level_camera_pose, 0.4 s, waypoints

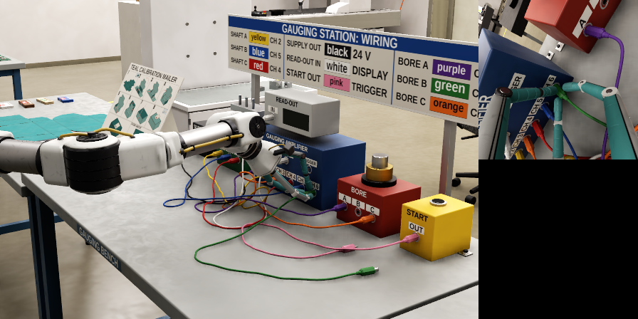R 163 549 1585, 66 63 40, -54 77 -32, 14, tips 0 -8 195, 14 7 199, -14 8 198. Base. Camera 1447, 0 28 96, 100 1 0
R541637646566563540446577468014t500500500i500500500m500500500 B500500500

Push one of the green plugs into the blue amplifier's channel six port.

R541637646566563540446577468044t500480505i510507501m488507502
